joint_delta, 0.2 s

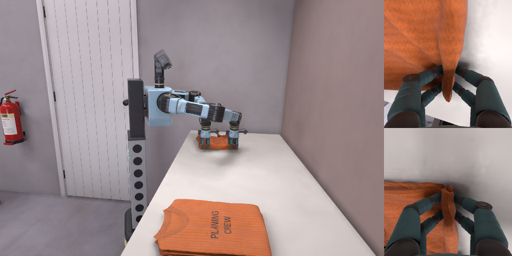R joints 83 40 -98 88 -90 68 -30, 522 -149 19, 4 18 -98, -22 -96 -18, 11, tips 18 -15 129, 19 12 129, -19 13 129, -19 -12 129. L joints 88 -13 -106 83 -91 84 -6, 337 -108 18, 4 17 -98, -22 -96 -18, 12, tips 19 16 129, 19 -12 128, -19 -13 128, -19 14 129. Torso joints 647. Base. Camera -164 -1598 544, 26 94 -24, 97 -26 1

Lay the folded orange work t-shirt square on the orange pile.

R490506507499507481489489t500520490i500469481m500469481r500529481 L502486491488502517501488t500478489i500531481m500532481r500468480 B500500500
